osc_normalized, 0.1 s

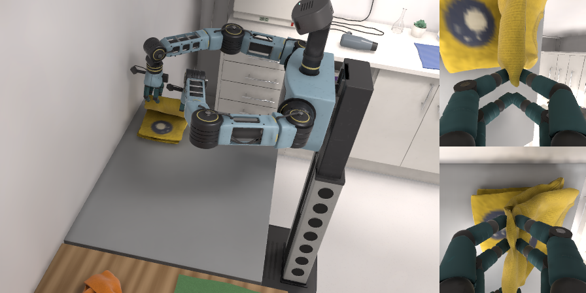R 604 -64 149, 4 -7 -100, 0 -100 7, 4, tips 18 -11 129, 19 9 129, -19 9 129, -19 -9 129. L 467 -61 149, 18 -49 -85, 0 -87 50, 2, tips 18 10 129, 19 -8 128, -19 -5 127, -19 5 127. Base. Camera 184 1342 1152, 8 -76 -64, -98 -18 10

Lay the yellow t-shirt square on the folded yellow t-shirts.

[0.000, 0.023, -0.015, 0.013, 0.001, 0.007, 1.00, 0.000, 0.000, 0.000, 0.000, 0.000, 0.000, 0.000, 0.000, 0.000, 0.000, 0.000, 0.000, -0.002, 0.023, -0.018, 0.010, -0.001, 0.000, 1.00, 0.000, 0.000, 0.000, 0.000, 0.000, 0.000, 0.000, 0.000, 0.000, 0.000, 0.000, 0.000, 0.000, 0.000, 0.000]
